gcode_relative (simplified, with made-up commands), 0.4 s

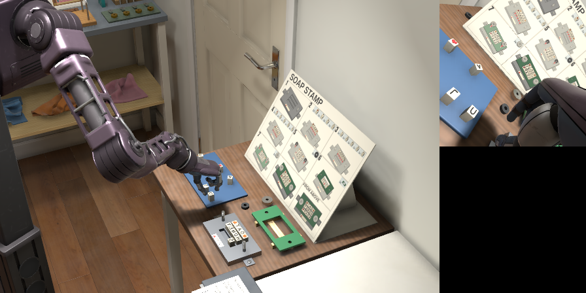R 320 -369 77, 4 -15 -99, 90 -43 10, 10, tips 13 23 104, 13 56 106, 6 36 61, -8 33 54, -18 33 50. Base. Camera -658 -1270 1140, 61 54 -57, 65 -76 -3

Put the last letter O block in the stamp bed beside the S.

G91 G1 X49.7 Y83.0 Z-0.2 A3.9 B0.7 C0.7 S10.6
M100 (middle) 0.0 -0.1 1.5
